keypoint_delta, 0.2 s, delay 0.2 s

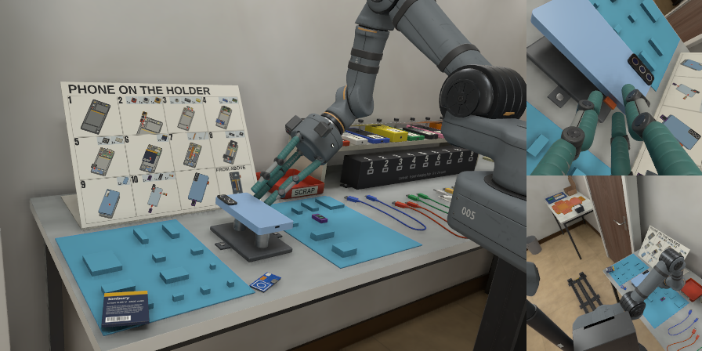R 29 316 883, -63 64 -43, -53 -76 -36, 28. Base. Camera 390, 3 30 95, 100 -10 0

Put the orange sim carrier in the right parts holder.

R495504496500501501500501501 B500500500
